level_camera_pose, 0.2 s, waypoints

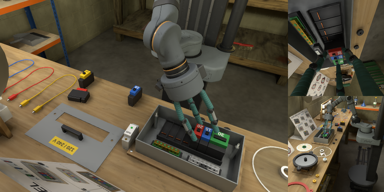R 189 462 381, 47 85 -24, 1 26 97, 61. Camera 1401, 2 66 75, 100 -3 0
R547615345547585476501526597061

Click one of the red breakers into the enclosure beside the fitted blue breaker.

R547616345546585477501526597061
